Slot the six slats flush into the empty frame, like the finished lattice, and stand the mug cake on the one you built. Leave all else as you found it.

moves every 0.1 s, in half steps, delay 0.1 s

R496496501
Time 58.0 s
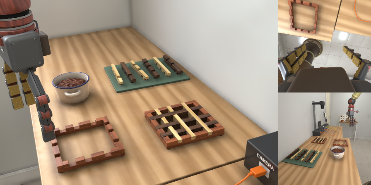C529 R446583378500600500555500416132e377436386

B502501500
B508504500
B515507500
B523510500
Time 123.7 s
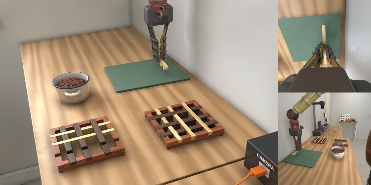C529 R510612526501600500598499520010e431483480

R447494378500542502500
R447496378500544502500
R447498378500544500500
R447498378500542500500
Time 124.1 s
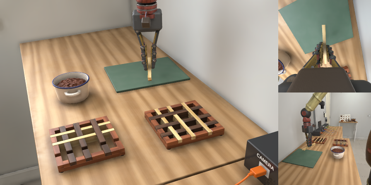C529 R499612501501600501599499489010e427469466

R445498378498542502500
R445496380498544502500
R447496380498544500500
R447498378500542500500
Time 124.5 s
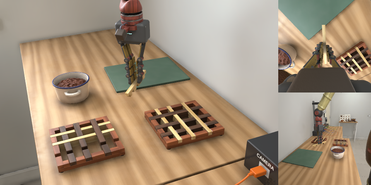C529 R488612475501600502591500458010e422460453

R445498378500542500500
R445498380498544500500
R445496380498544500500
R448496381498542500500
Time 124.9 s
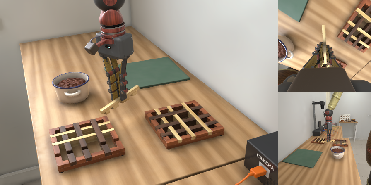C529 R477612449502600502573500432010e417454439

R448498381500542500500
R448500383498542500500
R452502395498538502500
R462504413498532500500
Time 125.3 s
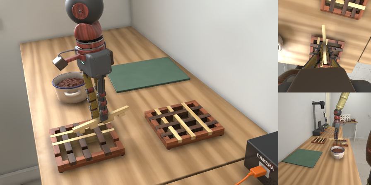C529 R466612424503600502549500413010e413451425

R472508438498522500500
R483512460498514500500
R491512483
R495508497
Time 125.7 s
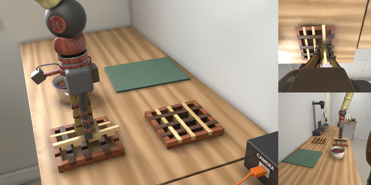C529 R461615412503600501535500406010e413452419

R498502500
hold
hold
hold
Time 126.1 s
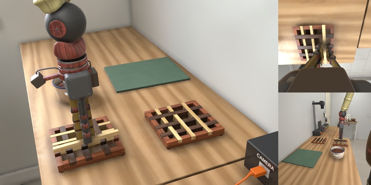C529 R461616412502600501535500406010e413453419

hold
hold
R499498504
hold
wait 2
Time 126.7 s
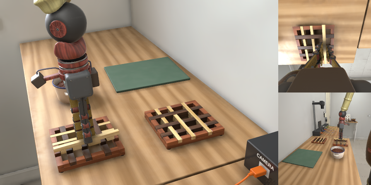C529 R461616413502600501536500407010e413453419

hold
R496496501
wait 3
R498498500507502503500
R500500500511502504500
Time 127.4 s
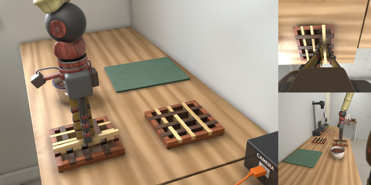C529 R461616413502600501535500406010e413453419

R500502500509500502500
R498506500504500501500
R496510501502500500500
R496510501
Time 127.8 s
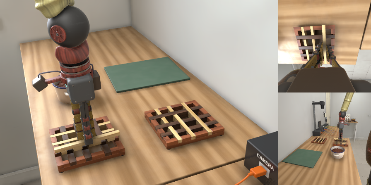C529 R461618412500600507535506406010e415455417

R496508501500500498500
R496506501
R496504501
R496502499
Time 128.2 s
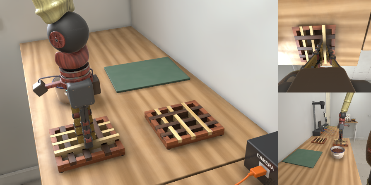C529 R461620413501600507535506406010e416457416

R496500499
R498500500498500502500
R498500502499500504500
R500502502499500504500
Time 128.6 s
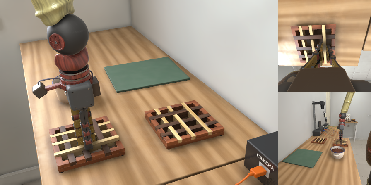C529 R461621412500600506535506406010e417458417

R500500500498500502500
R498498500
hold
hold
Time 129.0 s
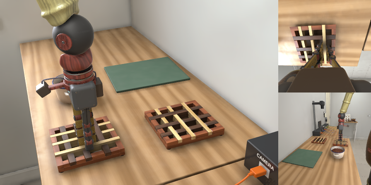C529 R461621413498600505535506406010e418458417

R496498501500500500510
R496498501500500500505
hold
hold
hold
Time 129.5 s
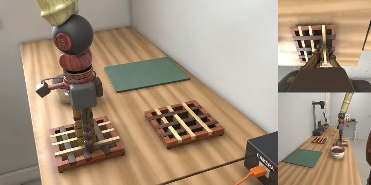C529 R461621413498600505535506406015e418458417

hold
R498496500
R498492500
hold
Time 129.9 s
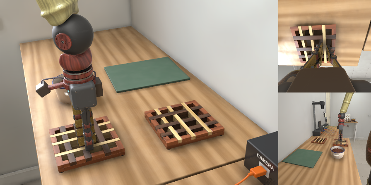C529 R461621413498600505535506406015e417458417

hold
R496496501
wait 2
R498488500
R498478500500500500540
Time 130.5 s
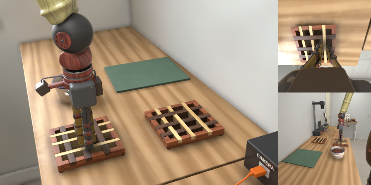C529 R461621413498600505535506406015e417457417

R495464505500498500540
R491452516500494500540
R484442544500478500540
R475442576498464498540
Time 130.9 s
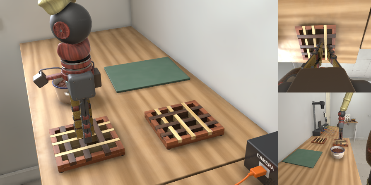C529 R460613415498600505538506408019e411450421

R466458604498452498540
R461478619498444498540
R460492625500440498540
R460496625500438498540
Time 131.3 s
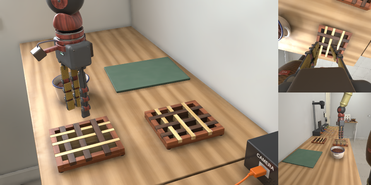C529 R453606437498600502569503427053e405444435

R460498623500438500540
R458500624500440500540
R460500625502440498540
R462502623502442498540
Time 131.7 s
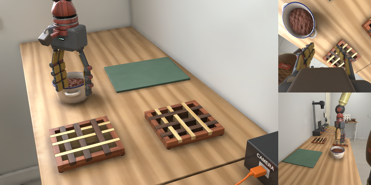C529 R446606463499600499593501464089e400443451

R465506608502448498539
R472512591504456499500
R479518563504468499500
R487520539504480499500
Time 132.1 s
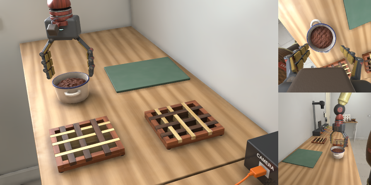C529 R439608485501600499600499499124e398446463

R495516517502490500500
R499510504
R500504498502500502500
hold
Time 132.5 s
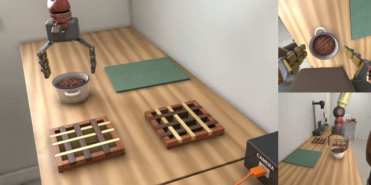C529 R438611489501600499600499506132e399448465

R499498496
hold
hold
hold
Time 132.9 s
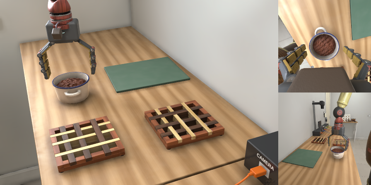C529 R438612489500600500600500505132e399448465

hold
R499498496
hold
hold
R499496496
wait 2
R497498494
R497504492
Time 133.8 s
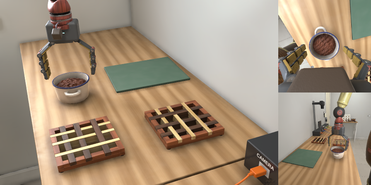C529 R438612488500600500600500505132e399448464

R497512494
R499518496
R500522498
R500520498500500500477
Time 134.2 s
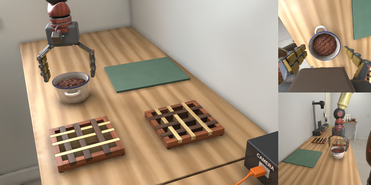C529 R438615488500600500600500505132e401450466

R498512498
R500502498
R500498498
hold
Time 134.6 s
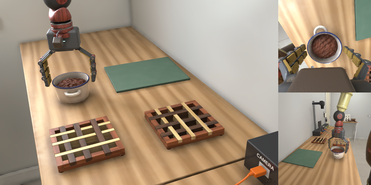C529 R438618488500600500600500505132e402452466

hold
hold
hold
hold
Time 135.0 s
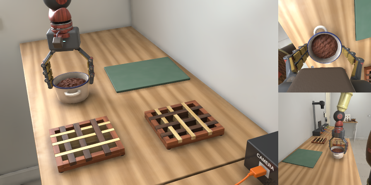C529 R438618488500600500600500505116e402452466

hold
hold
R500492498500500500490
R500486498
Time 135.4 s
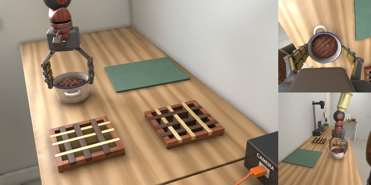C529 R438618488500600500600500505116e402452466

R500474498
R499464496
R503458481
R507460462
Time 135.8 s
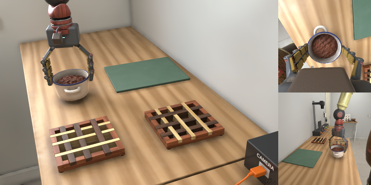C529 R438613487500600500600500505116e399448464

R519470436
R525480416
R527488404
R529490401
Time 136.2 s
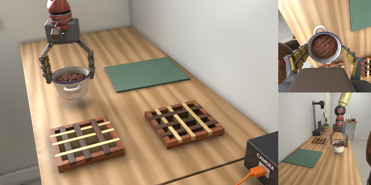C529 R442608473500600501600500506115e400444453

R528494399
R528494399
R528496399
R529496401
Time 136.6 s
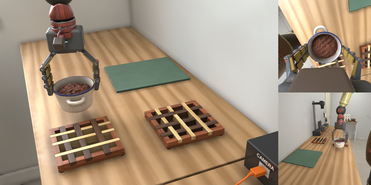C529 R448608452500600501600500506115e403444441

R529496403
R528496407
R524498418
R518498432
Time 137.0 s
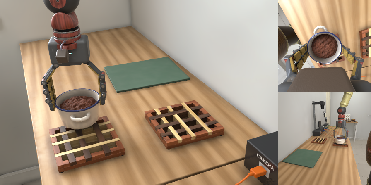C529 R454608432500600501600500506115e406446430

R513498449
R508500464
R505502481
R501502494
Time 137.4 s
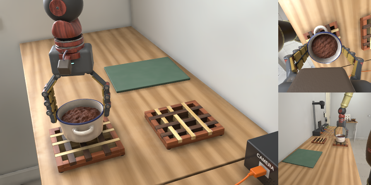C529 R457609422500600500600500505115e408447426

hold
hold
hold
hold
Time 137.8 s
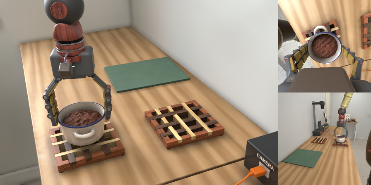C529 R457610422500600500600500505115e409448426

hold
hold
R496494503
hold
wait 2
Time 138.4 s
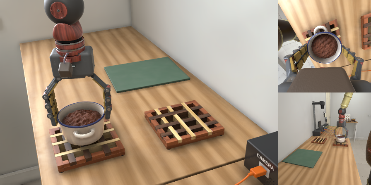C529 R457610422500600500600500505115e408448426

R498500498
R498506498
R496506499
R498502500
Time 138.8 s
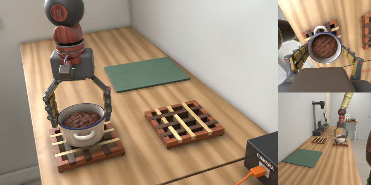C529 R457612422500600500600500505115e410449425

R498500500
hold
hold
R498502500502500500516
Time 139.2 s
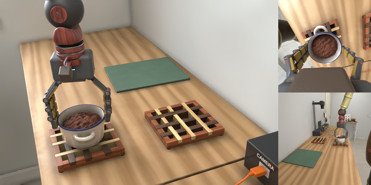C529 R457612422500600500600500505116e410449425

hold
hold
hold
hold
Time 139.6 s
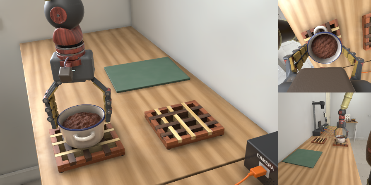C529 R457613422500600501600500505121e410450425

hold
hold
hold
R496490501
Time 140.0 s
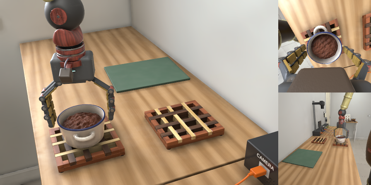C529 R457613422500600501600499505132e410450425

R496480501
R498462500
R496444501
R496430501
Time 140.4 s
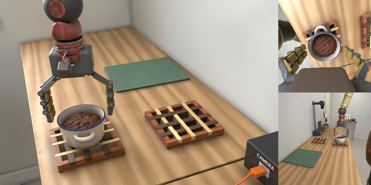C529 R457606422501600501600499505132e406445426

R496422501
R498422500
R498428500
R498444500
